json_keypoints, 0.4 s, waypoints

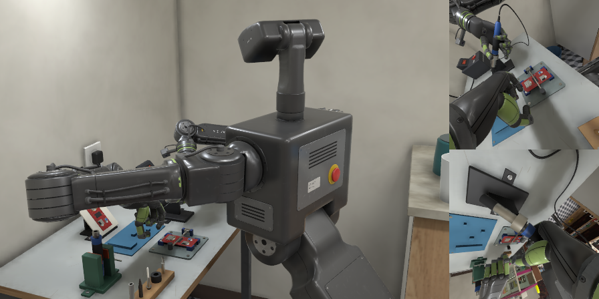R 407 0 108, -35 89 -29, -44 -43 -79, 35, tips 26 17 128, 22 70 126, 4 64 117, -11 47 107, -22 35 85. L 350 151 55, -14 -4 -99, -26 96 0, 21, tips 17 -22 106, 17 -72 108, 6 -43 74, -10 -40 66, -22 -39 60. Base. Camera -571 893 657, 63 -71 -30, -75 -66 -1
{"right": {"points": [449.7, -106.7, 141.8, 419.5, 12.0, 129.2, 395.4, -11.5, 85.8], "thumb": [25.8, 17.0, 127.5], "index": [21.6, 70.3, 126.3], "middle": [3.9, 63.7, 117.4], "ring": [-11.2, 47.3, 106.8], "little": [-22.0, 35.0, 85.1]}, "left": {"points": [367.3, 155.9, 173.6, 344.9, 170.7, 54.9, 355.6, 131.4, 55.0], "thumb": [16.5, -21.9, 106.3], "index": [16.5, -72.2, 107.9], "middle": [6.4, -43.1, 74.0], "ring": [-9.7, -40.0, 65.7], "little": [-21.7, -39.2, 59.8]}, "base": [0.0, 0.0, 0.000]}

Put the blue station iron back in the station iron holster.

{"right": {"points": [449.9, -106.4, 141.8, 433.0, 25.3, 153.2, 382.1, -24.3, 61.6], "thumb": [15.3, -12.3, 123.3], "index": [21.1, 105.2, 124.5], "middle": [3.7, 106.6, 125.3], "ring": [-12.2, 106.0, 121.9], "little": [-27.0, 100.9, 104.0]}, "left": {"points": [367.5, 156.0, 173.5, 345.0, 170.8, 54.8, 355.8, 131.3, 54.9], "thumb": [16.4, -21.7, 106.3], "index": [16.1, -72.1, 107.6], "middle": [5.7, -43.2, 73.6], "ring": [-9.7, -40.0, 65.8], "little": [-21.6, -39.2, 59.9]}}
